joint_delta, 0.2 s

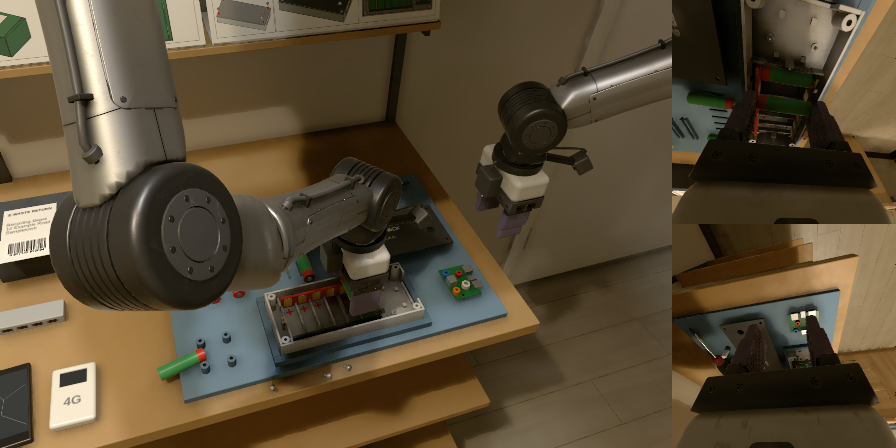R joints -31 51 -59 123 -7 -65 -16, -4 -237 123, 0 0 -100, -100 -1 0, 51. L joints -44 4 -46 100 -30 -67 142, -36 4 75, 0 0 -100, -100 -2 0, 64. Torso joints 608. Base. Camera -503 213 688, 67 -25 -69, -31 -95 4

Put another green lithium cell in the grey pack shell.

L506498504485502510502490 B500500500
